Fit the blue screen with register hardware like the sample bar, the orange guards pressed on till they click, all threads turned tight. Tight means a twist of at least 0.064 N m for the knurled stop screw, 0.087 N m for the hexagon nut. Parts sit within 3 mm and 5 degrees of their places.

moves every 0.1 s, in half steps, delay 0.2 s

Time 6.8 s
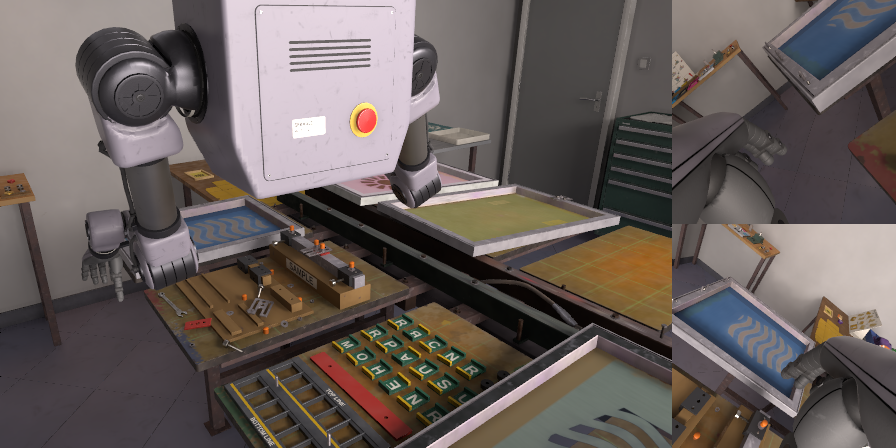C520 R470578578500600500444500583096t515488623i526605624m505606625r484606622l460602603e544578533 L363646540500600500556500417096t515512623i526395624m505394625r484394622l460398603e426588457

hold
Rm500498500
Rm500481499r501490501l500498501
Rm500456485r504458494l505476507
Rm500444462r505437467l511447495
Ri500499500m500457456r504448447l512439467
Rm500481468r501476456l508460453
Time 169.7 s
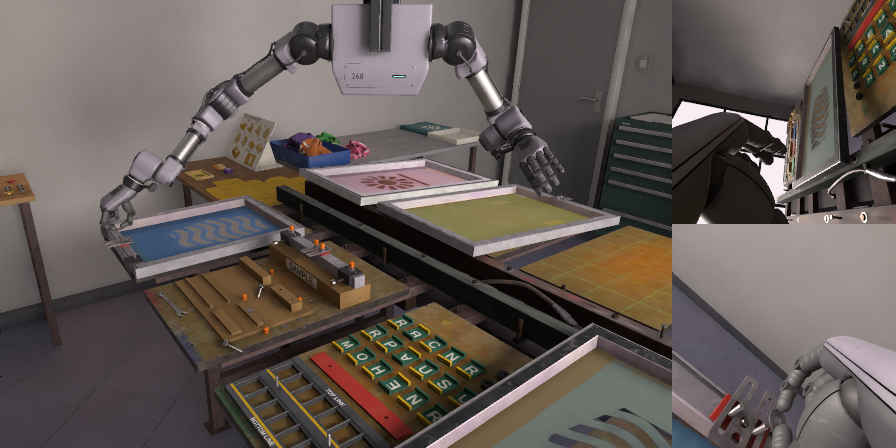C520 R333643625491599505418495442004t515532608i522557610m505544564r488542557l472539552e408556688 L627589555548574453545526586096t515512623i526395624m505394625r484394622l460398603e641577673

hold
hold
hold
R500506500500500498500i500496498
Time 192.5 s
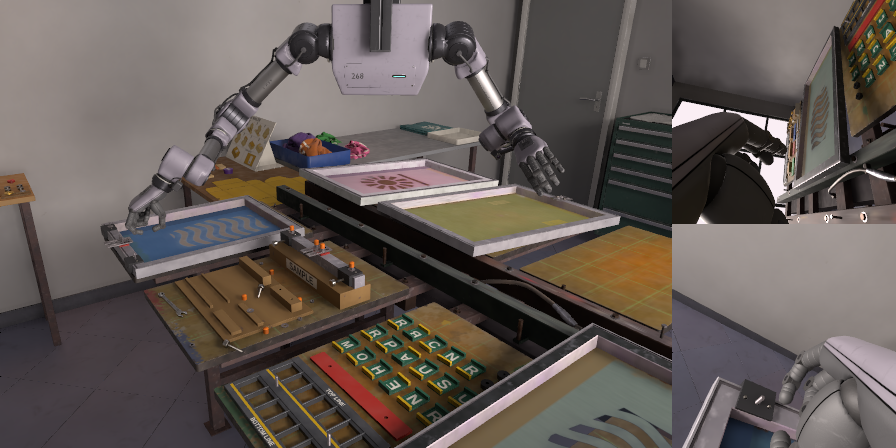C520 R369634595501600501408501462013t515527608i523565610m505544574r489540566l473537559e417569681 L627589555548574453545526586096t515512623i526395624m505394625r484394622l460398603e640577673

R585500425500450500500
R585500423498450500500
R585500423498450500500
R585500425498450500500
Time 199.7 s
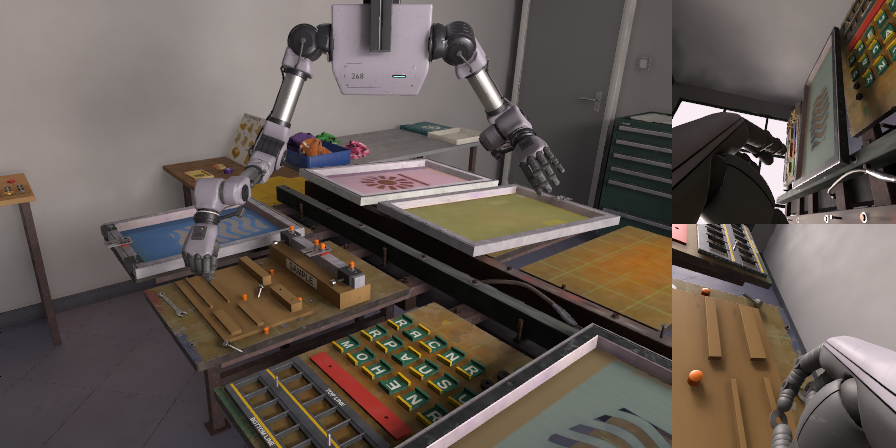C520 R417645551501600501482501402004t516532608i522558609m505544565r488542558l472539552e449589648 L627589555548574453545526586096t515512623i526395624m505394625r484394622l460398603e641577673

R415492573502552498500
R413492574502552500500
R415492573502550500500
R415490575502550500500
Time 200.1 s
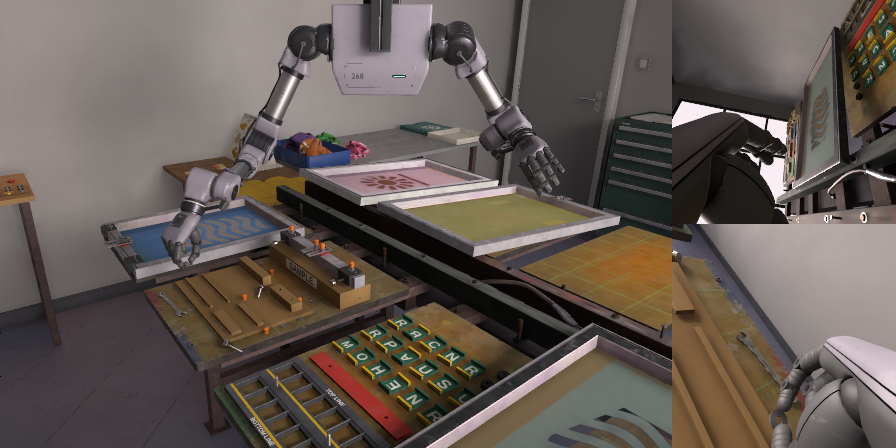C520 R399644567502600502448502415004t516532608i522558609m505544565r488542558l472539552e439587662 L627589555548574453545526586096t515512623i526395624m505394625r484394622l460398603e641577673

R415490573500550500500
R413492574502552500500
R413492574502552500500
R413490574502552500500
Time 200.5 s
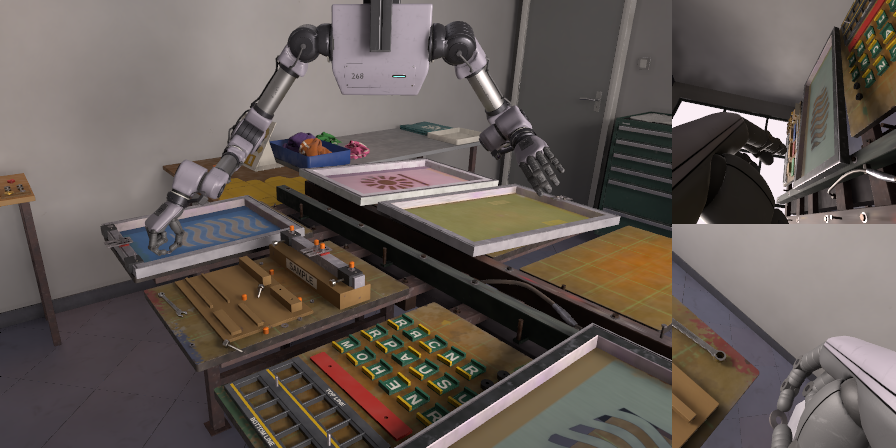C520 R382642582503600501421503438004t516532608i522558609m505544565r488542558l472539552e429581672 L627589555548574453545526586096t515512623i526395624m505394625r484394622l460398603e641577673

R413490576502552500500
R413492574502552500500
R415490573502550500500
R415490575502552500500
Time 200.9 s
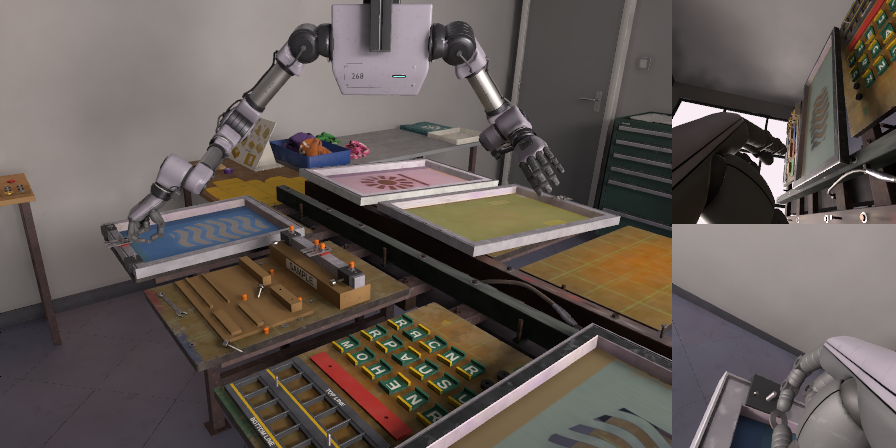C520 R364640597504600501404504471004t516532608i522558609m505544565r488542558l472539552e420573677 L627589555548574453545526586096t515512623i526395624m505394625r484394622l460398603e641577673

R415490575502550500500
R420492567502548500500
R430494558502542500500
R454508540500528500500
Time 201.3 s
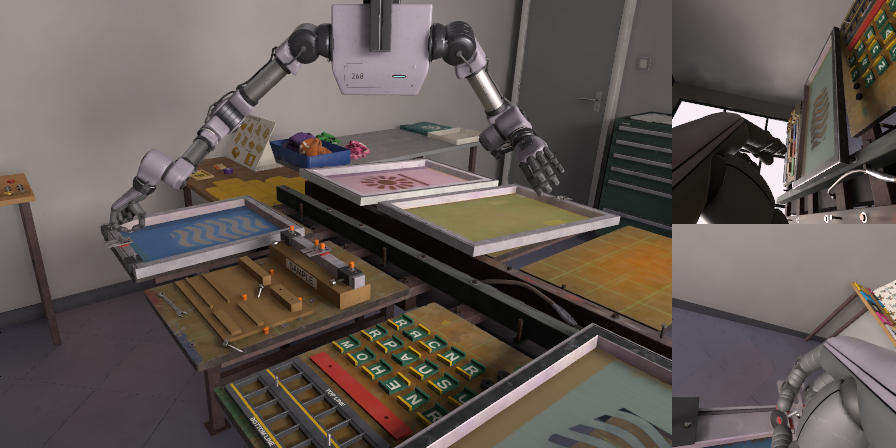C520 R346638612504600501400504506004t516532608i522558609m505544565r488542558l472539552e413566678 L627589555548574453545526586096t515512623i526395624m505394625r484394622l460398603e641577673

R476522522500514500500
R495522508
hold
hold
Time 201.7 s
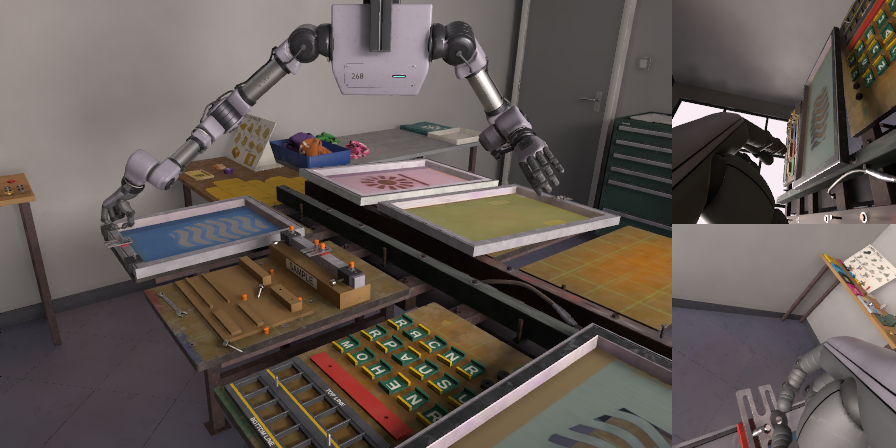C520 R338640620505600500403505524004t516532608i522558609m505544565r488542558l472539552e412565674 L627589555548574453545526586096t515512623i526395624m505394625r484394622l460398603e641577673

hold
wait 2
R500512500500500502500
R500522498502500504500
R502526498502500504500
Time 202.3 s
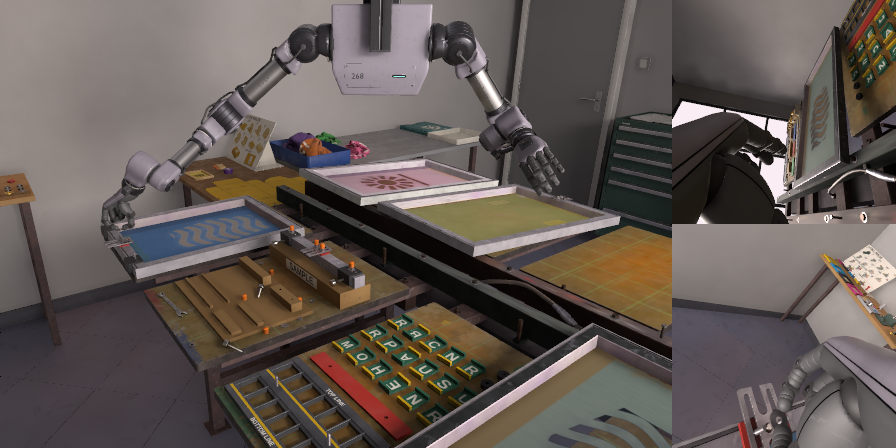C520 R338640620505600500403504524004t516532608i522558609m505544565r488542558l472539552e413566673 L627589555548574453545526586096t515512623i526395624m505394625r484394622l460398603e641577673

R502522498
R500514500
hold
R500500500
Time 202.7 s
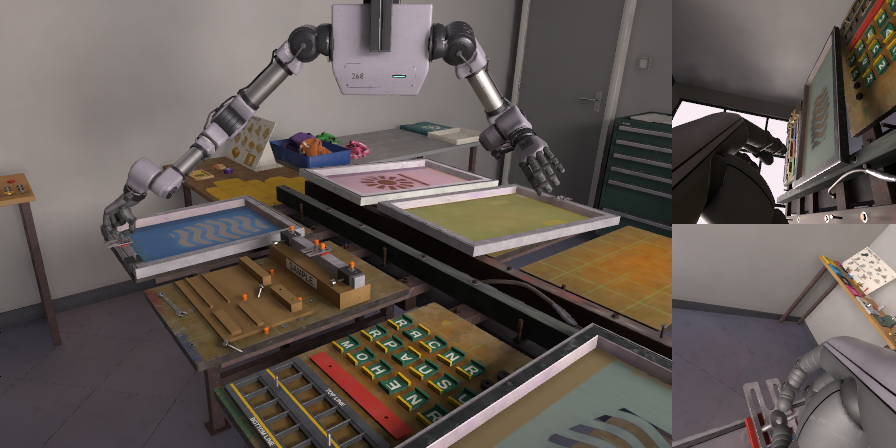C520 R338645620502600501403502524004t516532608i522558609m505544565r488542558l472539552e416569670 L627589555548574453545526586096t515512623i526395624m505394625r484394622l460398603e640577673

hold
hold
R500500500498500500500
R500502502
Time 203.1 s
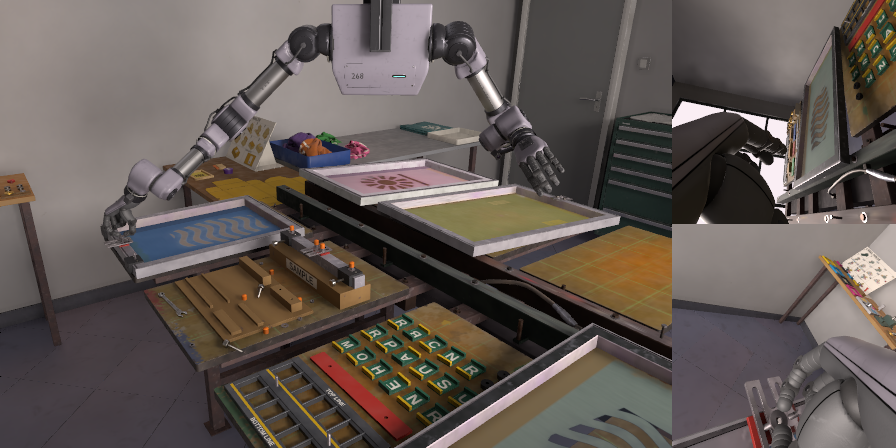C520 R338646620502600501403502524004t516532608i522558609m505544565r488542558l472539552e416570670 L627589555548574453545526586096t515512623i526395624m505394625r484394622l460398603e641577673

hold
R500502500
R500502500
hold
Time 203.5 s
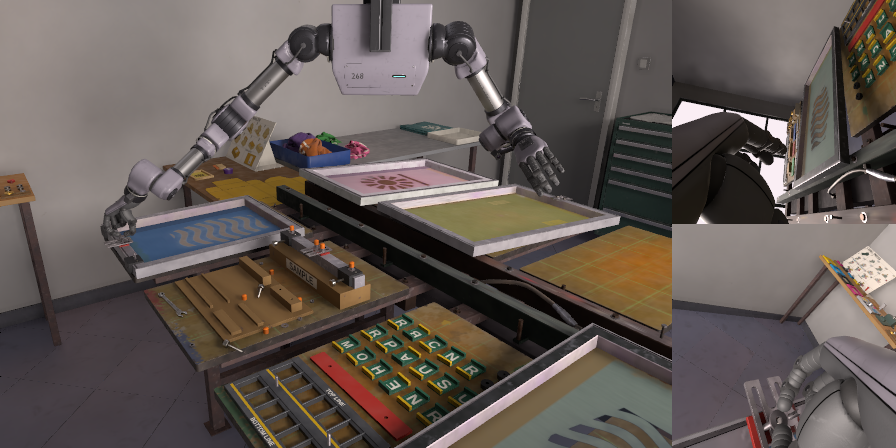C520 R338646620502600500403502524004t516532608i522558609m505544565r488542558l472539552e416569670 L627589555548574453545526586096t515512623i526395624m505394625r484394622l460398603e641577673

hold
R500500500
hold
R500500498
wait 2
R500500500500502500500
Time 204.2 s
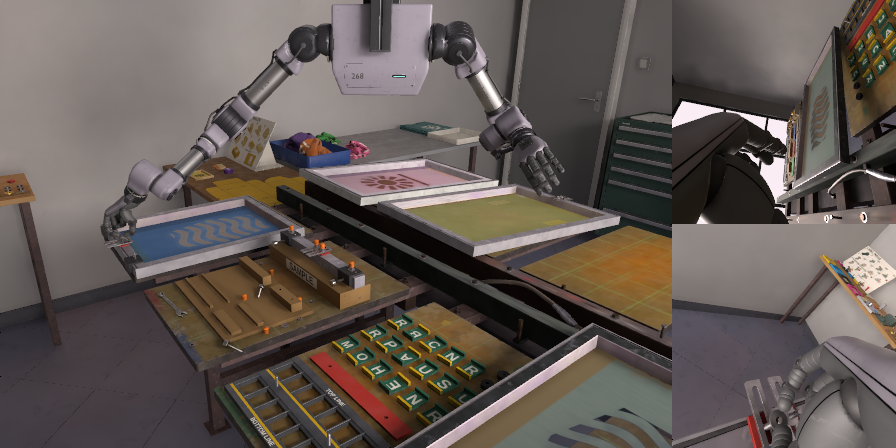C520 R338646620502600500403502524004t516532608i522558609m505544565r488542558l472539552e416570670 L627589555548574453545526586096t515512623i526395624m505394625r484394622l460398603e641577673

hold
hold
R500504500
R500506500
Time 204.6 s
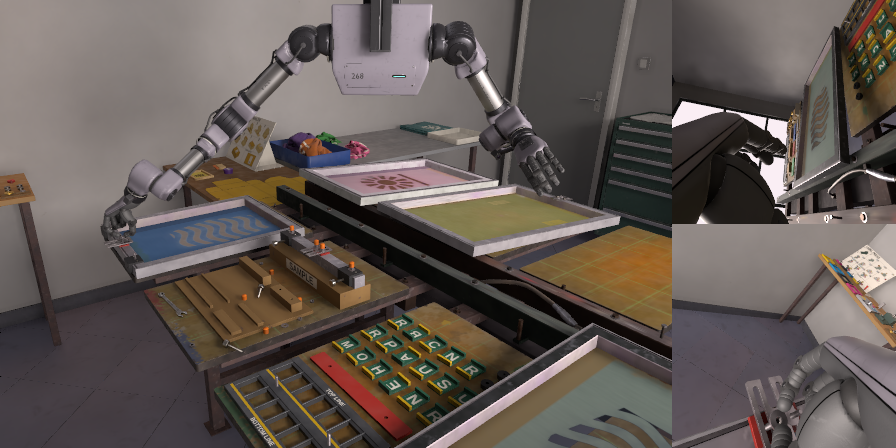C520 R338646620502600500403502525004t516532608i522558609m505544565r488542558l472539552e416570669 L627589555548574453545526586096t515512623i526395624m505394625r484394622l460398603e641577673

R500510500
R500510500498498500500t501505498i500497499
R500516500
R500520500
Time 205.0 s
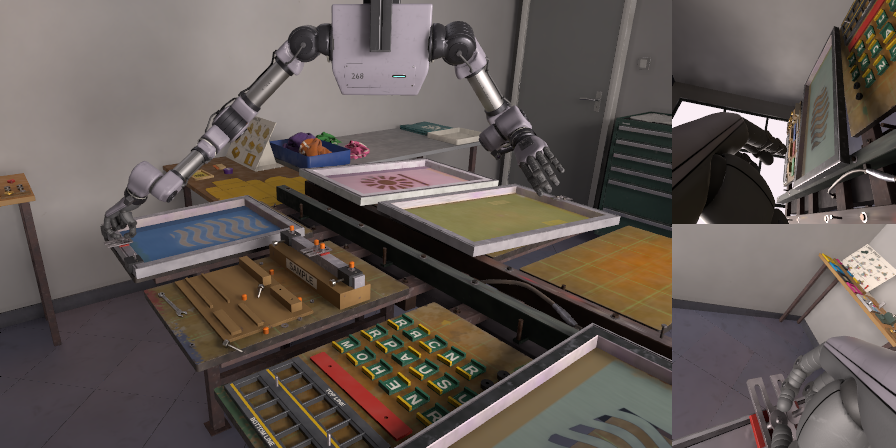C520 R338648620503600500403502525004t516532608i522558609m505544565r488542558l472539552e417570668 L627589555548574453545526586096t515512623i526395624m505394625r484394622l460398603e641577673

R500516498
hold
hold
hold
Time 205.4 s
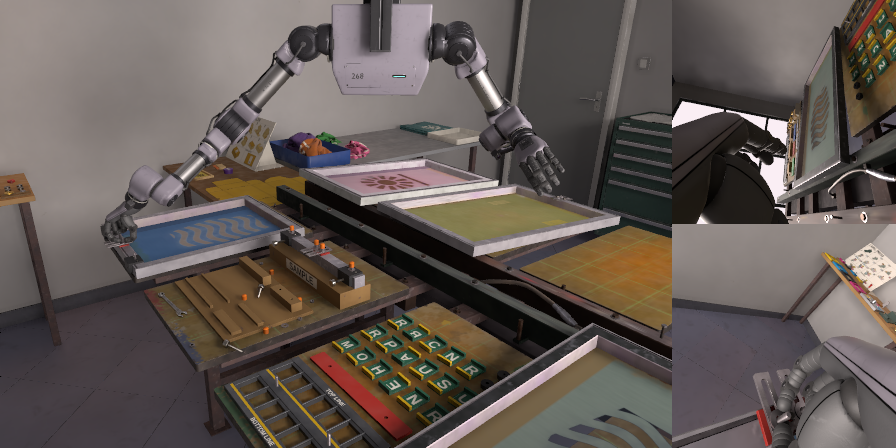C520 R338651619503600499403503524004t516532608i522558610m505544565r488542558l472539552e418572666 L627589555548574453545526586096t515512623i526395624m505394625r484394622l460398603e641577673

Rt500502499i500498499
Rt500499500i500499500
R500500500i500501500
Rt500499500
Rt500499500i500502500
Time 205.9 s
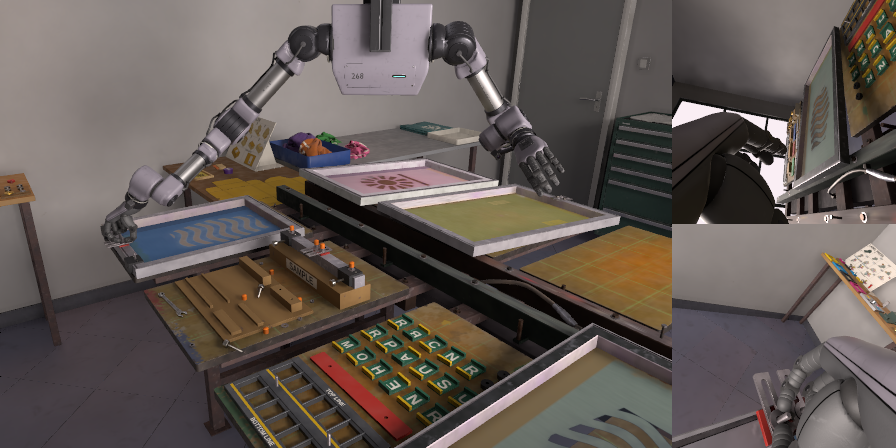C520 R338651619502600499403503524004t515532608i522558610m505544565r488542558l472539552e418572666 L627589555548574453545526586096t515512623i526395624m505394625r484394622l460398603e641577673

Rt500498500i500503500
Rt500497500i500505500
Rt500498500i500504500
Ri500502500
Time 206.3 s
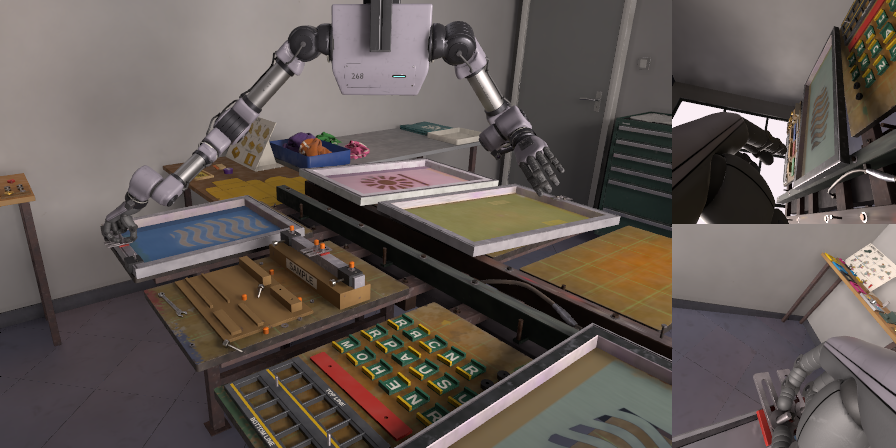C520 R338651619503600499403503524007t515530608i522560609m505544565r488542558l472539552e418572666 L627589555548574453545526586096t515512623i526395624m505394625r484394622l460398603e641577673

hold
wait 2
R500488500
R500468500
R504446500500496500500i500501500m500499504r500499503l500499503
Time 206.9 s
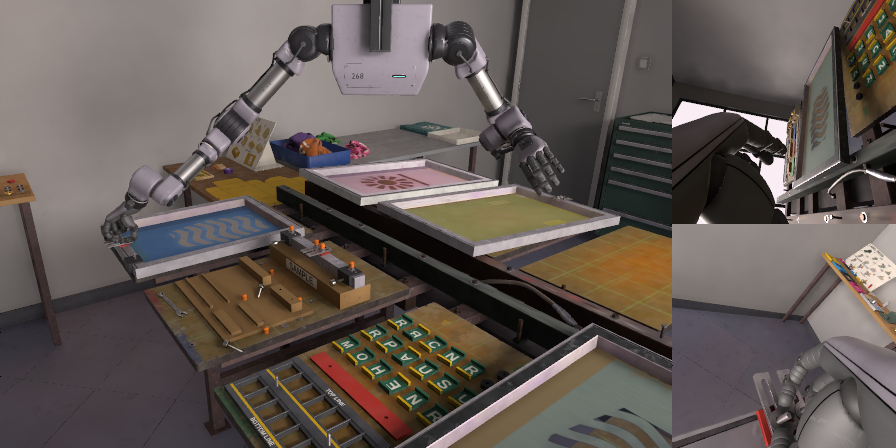C520 R338651619503600499403503524010t515529608i522563609m505544565r488542558l472539552e418572666 L627589555548574453545526586096t515512623i526395624m505394625r484394622l460398603e641577673

R518432498502488502500m500500506r500499505l500499504
R545440490502470502500m500500506r500499506l500499505
R578466483502446504500m500500505r500499505l500499504
R602490479502428504500m500500504
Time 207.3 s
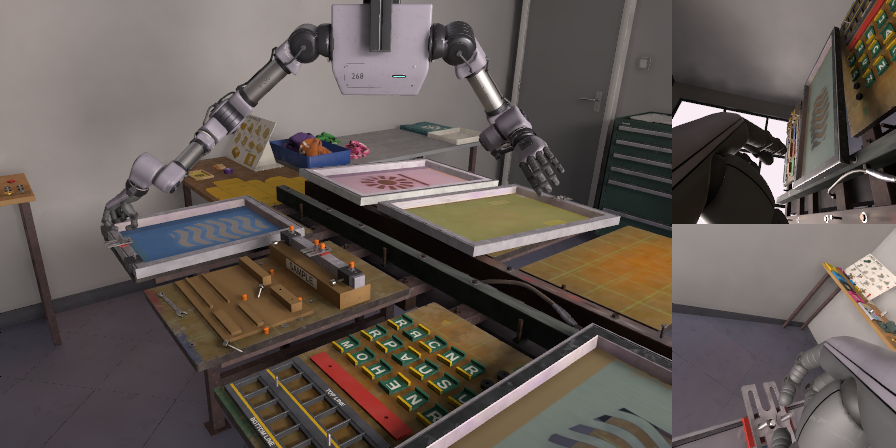C520 R340639619501600500402501518010t515529608i522564609m505543569r489541561l473538555e413566676 L627589555548574453545526586096t515512623i526395624m505394625r484394622l460398603e641577673

R614500478502420504500r500500502l500500502
R615502474500418504500
R613502476500420504500r500500501
R613502476501420506500
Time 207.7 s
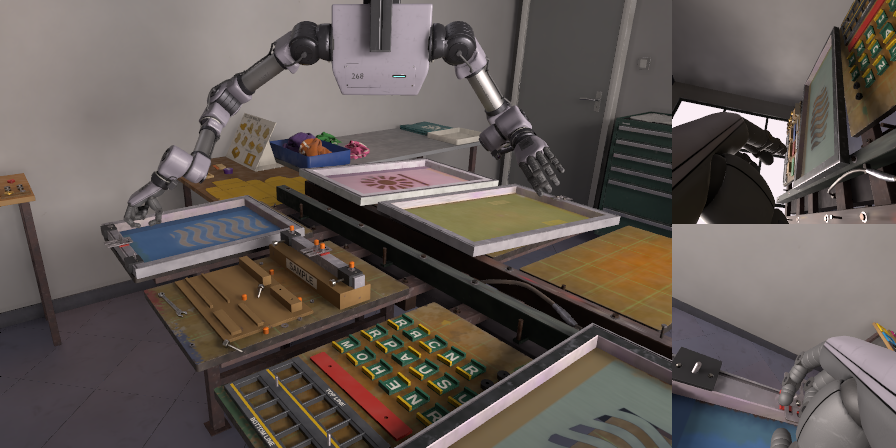C520 R361636615497600501405497469010t515529608i522564610m505544574r489540565l473538559e409555692 L627589555548574453545526586096t515512623i526395624m505394625r484394622l460398603e641577673

R613500476501420506500
R613500476500420504500
R613500476500420504500
R611502476502420504500
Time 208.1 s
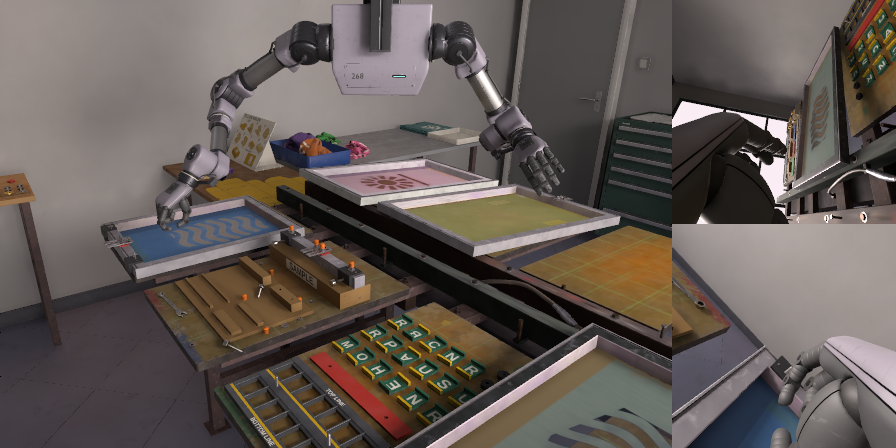C520 R384636610492600499436494423010t515529608i522564610m505544574r489540566l473538559e410551701 L627589555548574453545526586096t515512623i526395624m505394625r484394622l460398603e641577673

R615500476501418506500
R613500476499418506500
R611500476499420506500
R609500476500422504500
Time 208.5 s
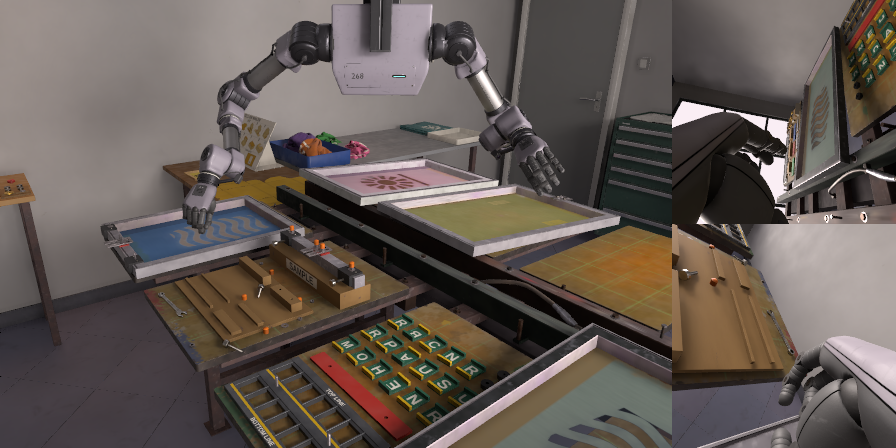C520 R406637605489599495488494401010t515529608i522564610m505544574r489540566l473538559e415555705 L627589555548574453545526586096t515512623i526395624m505394625r484394622l460398603e640577673

R611500476502420504500
R609500476501418506500
R605504475501420506500
R584522480502436504500
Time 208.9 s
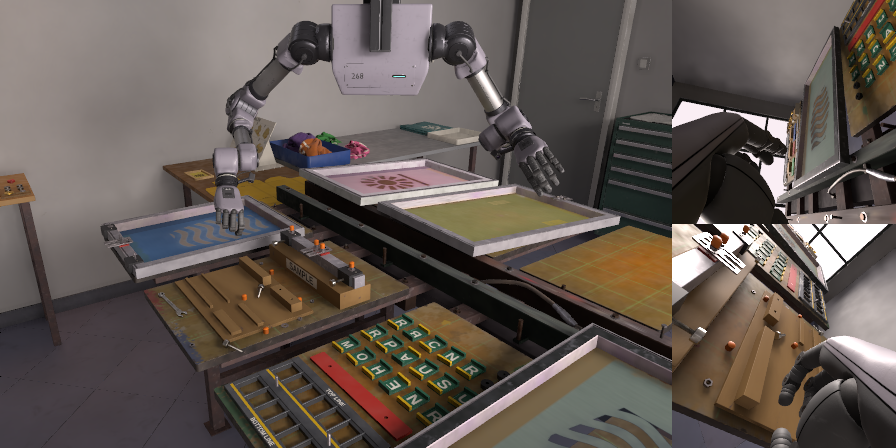C520 R429637600488599490543496410010t515529608i522564610m505544574r489540566l473538559e421563704 L627589555548574453545526586096t515512623i526395624m505394625r484394622l460398603e640577673

R558546485500460500500
R531562493500480498500
R512556497
R502538498
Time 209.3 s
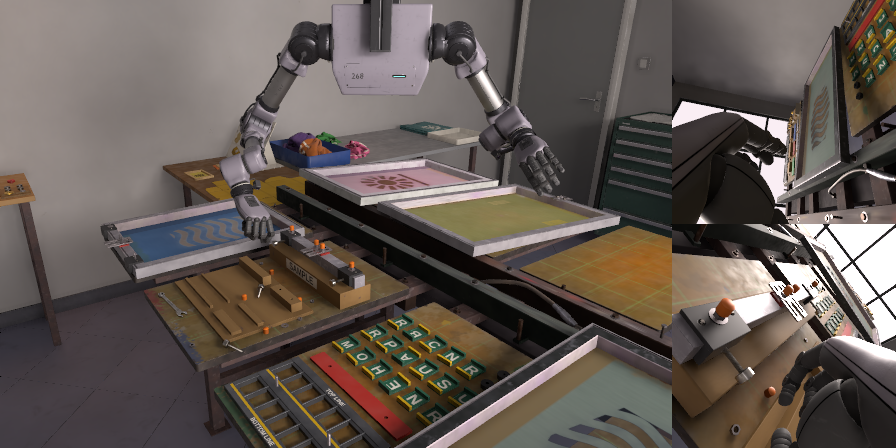C520 R444643597490599486573498432010t515529608i522564610m505544574r489540566l473538559e433577697 L627589555548574453545526586096t515512623i526395624m505394625r484394622l460398603e640578673

R500518500
hold
hold
hold
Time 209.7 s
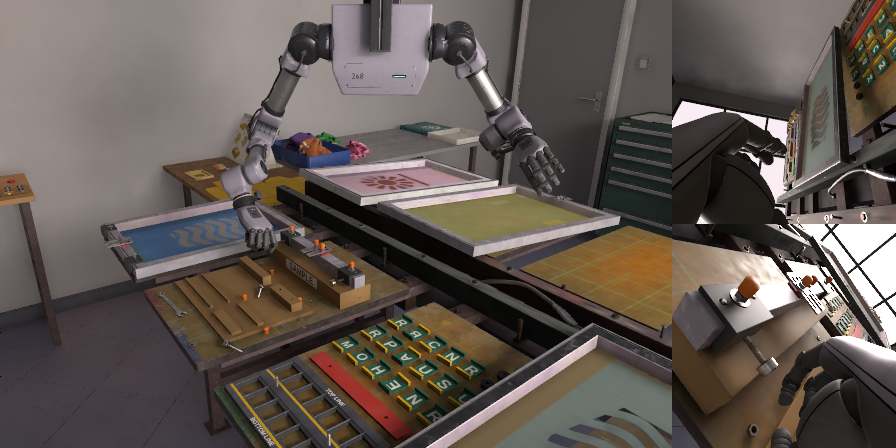C520 R445650597491599486574497433010t515529608i522564610m505544574r489540566l473538559e439582695 L627589555548574453545526586096t515512623i526395624m505394625r484394622l460398603e640577673

Rt500501500i500499500
Rt501505499i500496498m500500499r500500499l500500499
Rt500501500i500499500m500500501r500500501l500499500
Rt501503499i500497499m500499500r500500499
Rt501507497i500493497m500500497r500500498l500500498
Rt500499500i500499500m500501500r500501500l500501500
R500510500i500503502m500500501r500500501
